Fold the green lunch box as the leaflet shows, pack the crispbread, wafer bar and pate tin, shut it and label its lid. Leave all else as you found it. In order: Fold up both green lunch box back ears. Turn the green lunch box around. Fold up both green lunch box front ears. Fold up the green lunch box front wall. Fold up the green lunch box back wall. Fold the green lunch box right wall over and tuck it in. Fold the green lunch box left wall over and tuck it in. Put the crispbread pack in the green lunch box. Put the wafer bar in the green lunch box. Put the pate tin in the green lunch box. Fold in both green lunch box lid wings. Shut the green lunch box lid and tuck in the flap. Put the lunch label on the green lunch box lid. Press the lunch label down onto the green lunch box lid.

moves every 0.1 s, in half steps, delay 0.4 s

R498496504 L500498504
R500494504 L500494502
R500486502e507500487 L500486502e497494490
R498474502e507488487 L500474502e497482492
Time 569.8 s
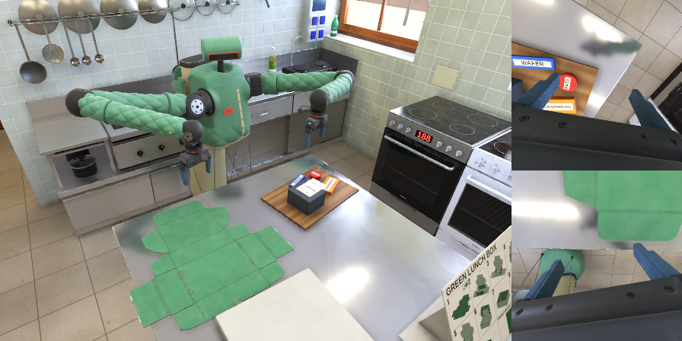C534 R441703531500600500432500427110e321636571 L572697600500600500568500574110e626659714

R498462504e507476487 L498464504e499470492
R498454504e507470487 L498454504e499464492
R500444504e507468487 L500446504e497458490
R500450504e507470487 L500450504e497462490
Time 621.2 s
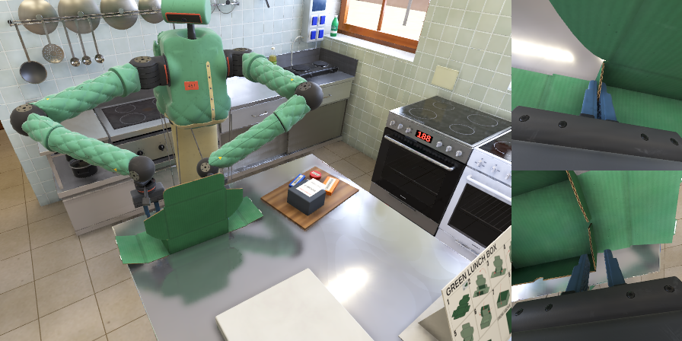C534 R404710476506600504413507451024e288635533 L473723488535569436412500452002e554626572

R433530431512500475500
R443554440511500479500e519534489
R458574451507500485500e531536480
R476580468503500492500e536538475
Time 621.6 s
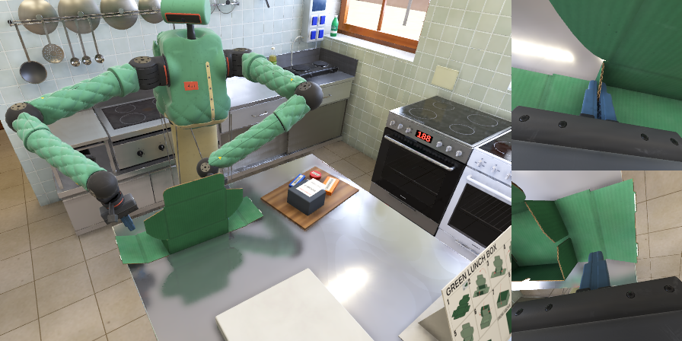C534 R388712460523596514416527453000e282638538 L473723488535569437413500451002e554626573

R489570481e534536477
R497544492
R500518498
hold
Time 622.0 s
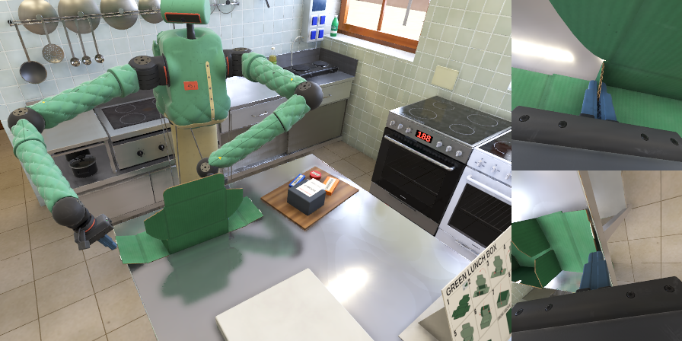C534 R378722449535591520420541455000e284642537 L473723488535569437413500452002e555626573

hold
hold
R527490516
R552480528502500498510
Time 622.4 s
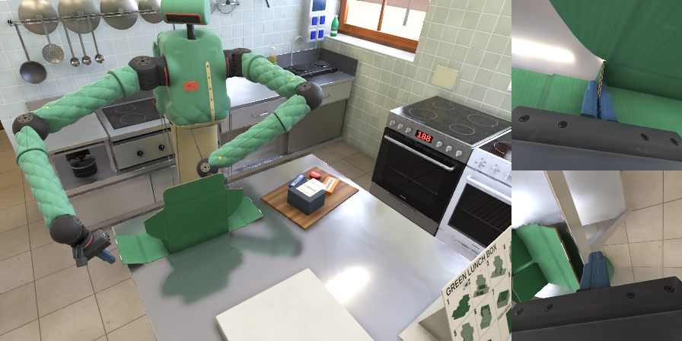C534 R376733446537591521421542455000e286647536 L473723488535569437413500452002e554626573

R556460532504500494508
R544444527505500490525
R536436521507500487500
R531440518509500485540e510496493
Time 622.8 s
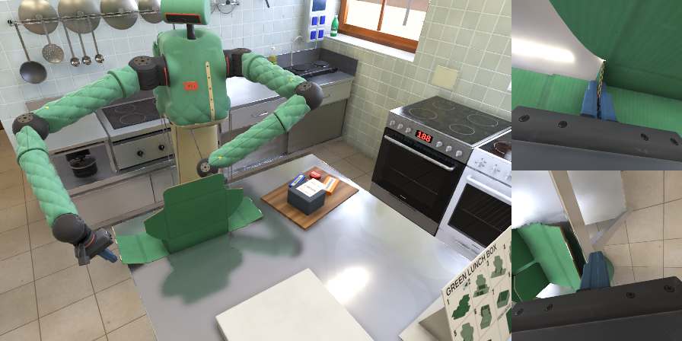C534 R381731449537590521421543455001e287647535 L473723488535569437413500452002e555626573

R531452518509500483535e511500491
R536464521509500481535e513510491
R540476523511500479500e515518491
R544480525512500477505
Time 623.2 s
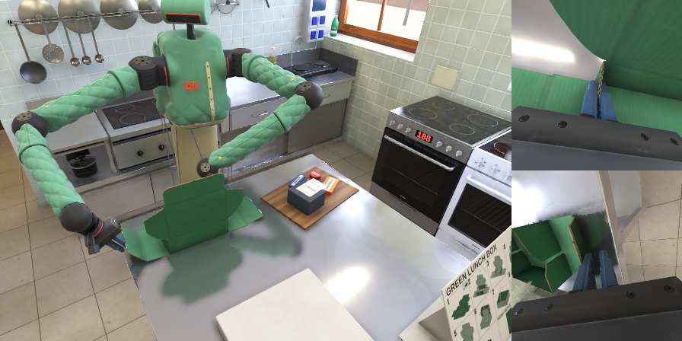C534 R389720453544586525425551458033e286645536 L473723488535569437413500451002e554626573

R554486530512502477500
R565490537513502479500
R571490543509500485500
R569490545505500492500e525516484
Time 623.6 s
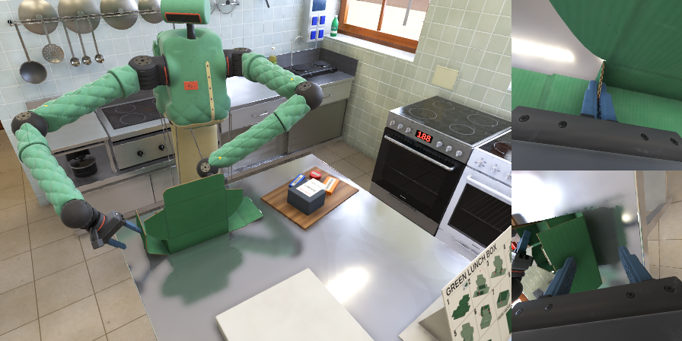C534 R396715457556576532434564462071e286646536 L473723488535569437413500451002e554626573

R566490547498500502500e523500482
R562492548493500511500
R549496537486500523500
R534502528482498533500
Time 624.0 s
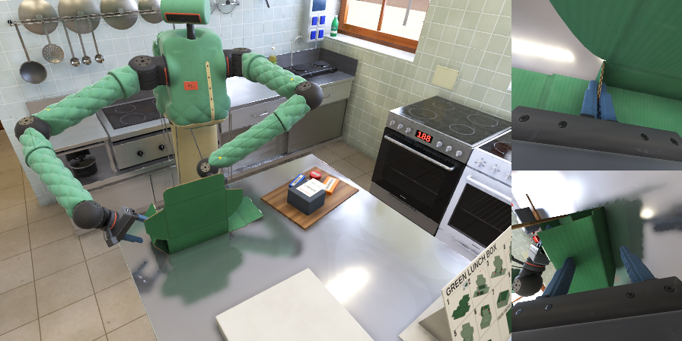C534 R408713464564568536441573467072e287650536 L473723488535569437413500452002e555626573

R523504516479498540500
R513510511477500544495
R506512506471502544500e540468469
R502512500467504539492e538466471
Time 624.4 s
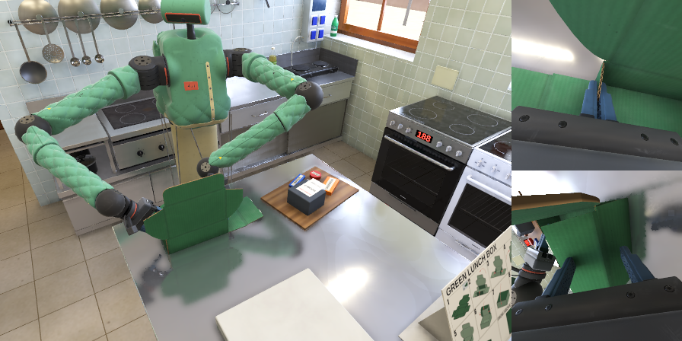C534 R419713472556576531433565463071e290647534 L473723488534570437412499452002e555626573

R500516498462504535500e530474478
R498524496460504529492
R497534492455504521500
R495542488453504511492
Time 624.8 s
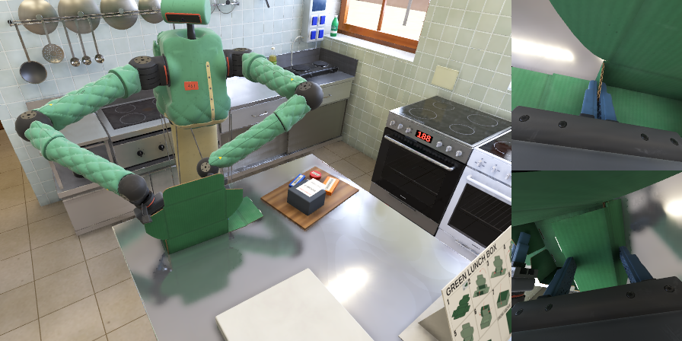C534 R421715473532594515418535454065e296641529 L473723488534570437412500452002e554626573

R489542483452502496500
R487540483455500483492
R483528487469500484500
R485516493483500491492
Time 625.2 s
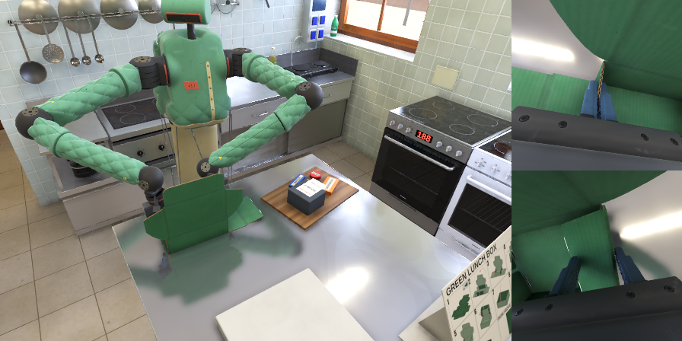C534 R421720472514598486413506451050e299637526 L473723488534570437412500452002e554626572

hold
R494504496498500500492
hold
R496498498500500500492
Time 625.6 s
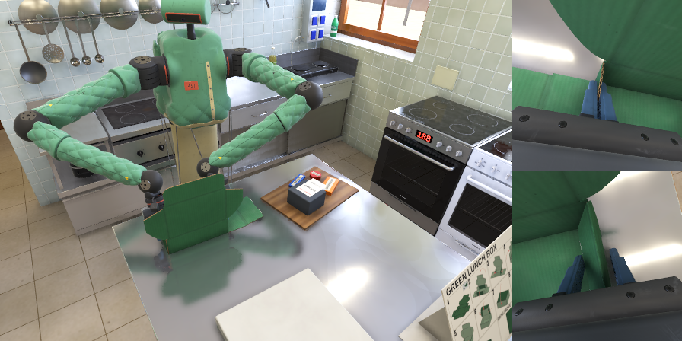C534 R418728469523589460413500451033e292642531 L473723488534570437412499452002e554626573

hold
R498496500498502502492
hold
R500496502500500502493
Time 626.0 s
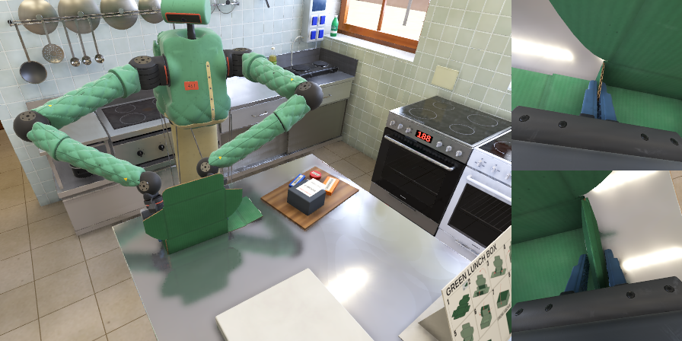C534 R418729468523588460413501451021e291643532 L472723488534570437412499452002e554626572

hold
R500496504500500500500
R502498504500500500494
R502498504500500500494
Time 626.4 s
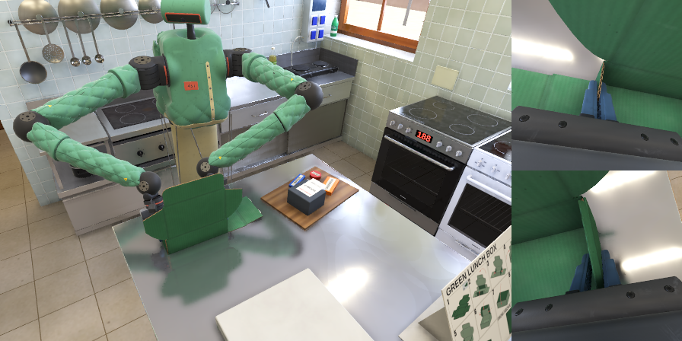C534 R417729468523588459413500451015e291643532 L472723488534570437412499452002e554626573

hold
hold
R504496504500500500495
hold
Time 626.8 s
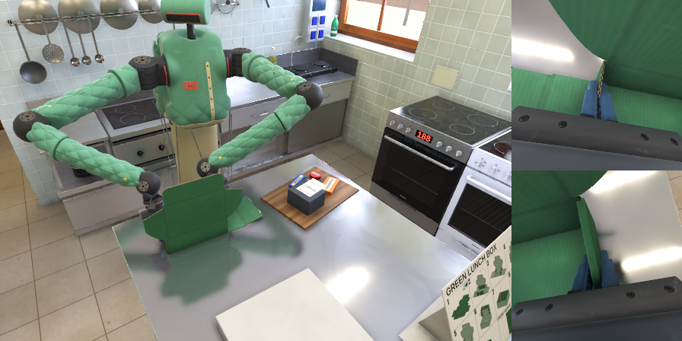C534 R417729468523588459413500451013e291643532 L472723488534570437412499452002e555626573

hold
hold
R506498504500500500496
hold
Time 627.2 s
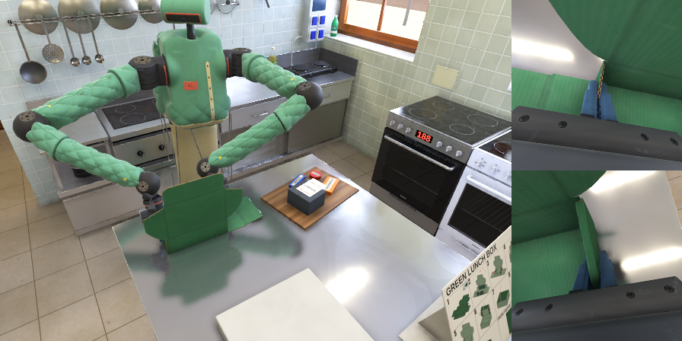C534 R417729468523588459413500451010e291643532 L472723488534570437412499452002e555626573

hold
hold
hold
R504496506500500500497
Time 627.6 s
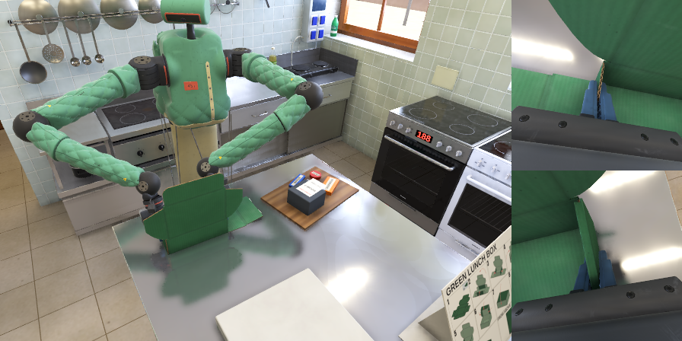C534 R417729468523588459413500451009e291643532 L473723488534570437412499452002e555626573

hold
hold
R504510504e511500491
R502522504e513506491
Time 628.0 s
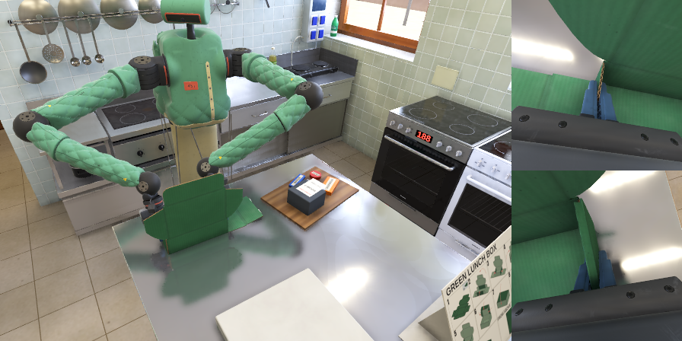C534 R417729468523588459413500451009e291643532 L473723488534570437412499452002e555626573

R502530504500500500504
R500538504
R500544504
R500548504
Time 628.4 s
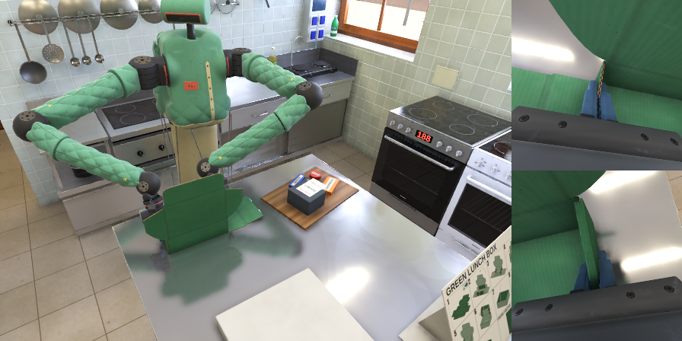C534 R417729468523588459413500451009e291642532 L473723488534570437412499452002e555626573

R500548504
R502546502
hold
R502540500
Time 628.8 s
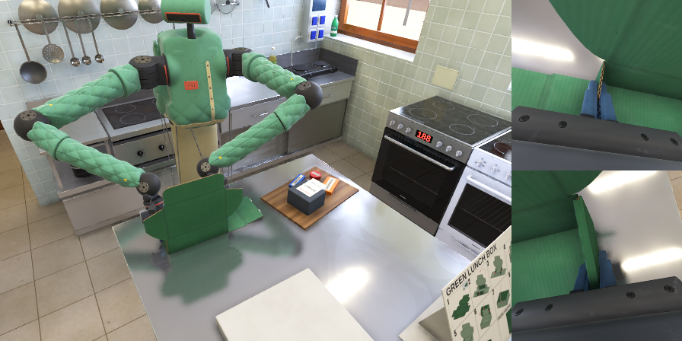C534 R417730468522588459413499451009e292642531 L473723488534570437412499452002e554626572

R502524500
R502510500
R502506500
hold
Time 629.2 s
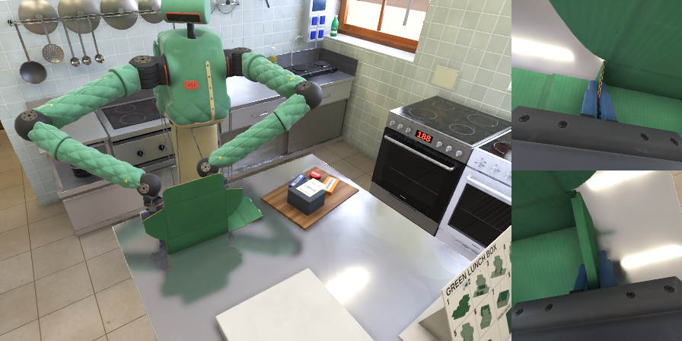C534 R417731468521589460413499451009e292643531 L473723488534570437412499452002e554627572

hold
L504508502500500500522
hold
hold
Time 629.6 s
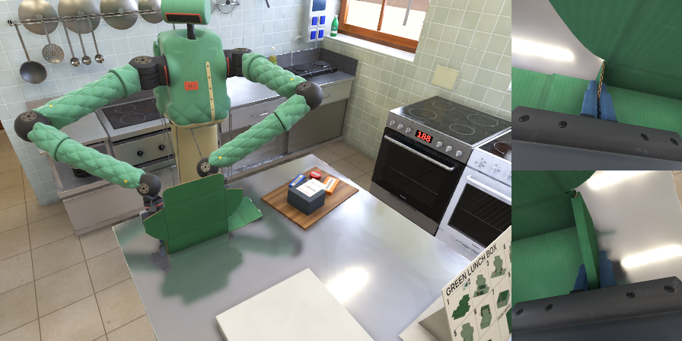C534 R417731468522589461413500451009e292643531 L473723488534570437412500452002e554626573

L502506504
R502506500 L500502506
L497494512
Re506512498 L488476529e492490495
